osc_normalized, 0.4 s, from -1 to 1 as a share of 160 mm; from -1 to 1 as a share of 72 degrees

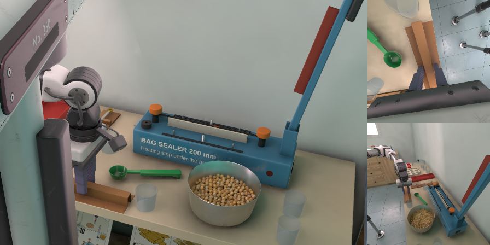R 543 -113 28, -1 0 -100, -97 26 1, 26. Base. Camera -300 -310 710, 85 0 -52, 4 -100 7

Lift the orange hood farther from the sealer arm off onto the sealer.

[0.020, -0.007, 0.354, 0.000, 0.000, 0.014, 0.51, 0.000, 0.000, 0.000]
